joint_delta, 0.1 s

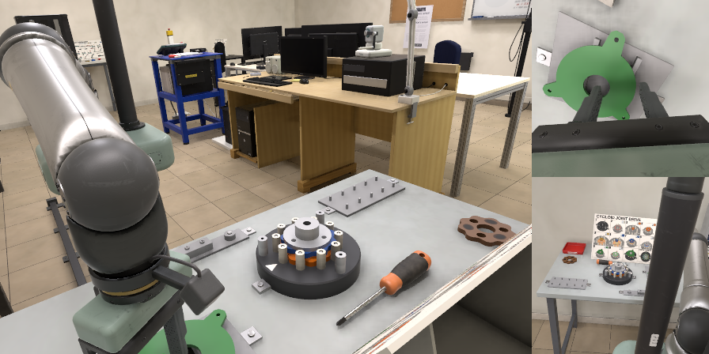R joints 14 72 24 40 -24 71 -26, 756 -71 48, 0 0 -100, 48 -88 0, 53. Torso joints 570. Base. Camera 1055 -118 389, -76 51 -40, 58 81 -6

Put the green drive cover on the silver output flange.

R500499499504499496502500 B500500500
